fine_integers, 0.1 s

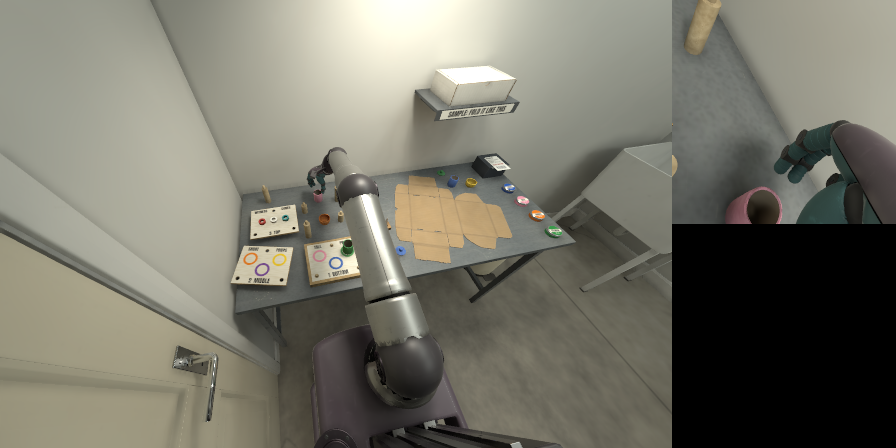R 810 89 83, -1 0 -100, 81 58 -1, 53, tips 15 13 124, 24 81 125, 7 81 125, -10 41 66, -22 39 59. Base. Camera 20 141 786, 62 -11 -78, -17 -98 0
81047,8863,8341,-14313,-27859,72,5331,1483,1258,12443,2362,8085,12532,652,8093,12478,-992,4073,6550,-2153,3937,5929,0,0,0

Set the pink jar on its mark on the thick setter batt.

81213,8866,8262,-14442,-27876,45,5370,1499,1213,12440,2360,8103,12534,648,8163,12472,-995,4079,6513,-2093,3947,5849,-1,0,0
